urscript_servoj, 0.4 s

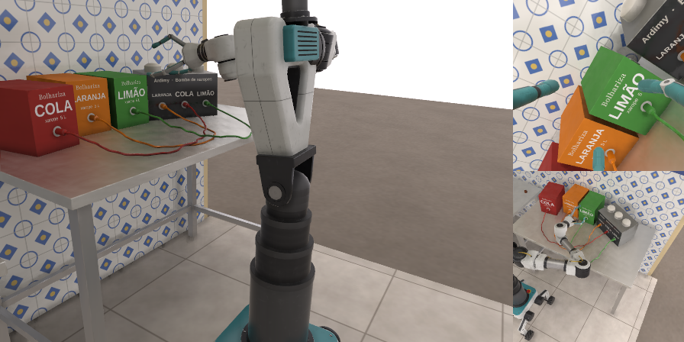R joints 104 80 -113 138 -2 -59 -85, 659 -301 1065, 97 -2 -24, -24 1 -97, 110, tips 0 -61 199, 53 31 200, -53 31 199. Torso joints 264. Base. Camera -330 768 1178, 45 -83 -33, -87 -49 4
servoj([1.8138, 1.3899, -1.9739, 2.4031, -0.0299, -1.0269, -1.4807])
rq_move(95)
set_thumb([0.000, -0.061, 0.199])
set_index([0.053, 0.031, 0.200])
set_middle([-0.053, 0.031, 0.199])
set_torso([0.264])
set_base([0.000, 0.000, 0.0000])

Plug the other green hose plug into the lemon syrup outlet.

halt
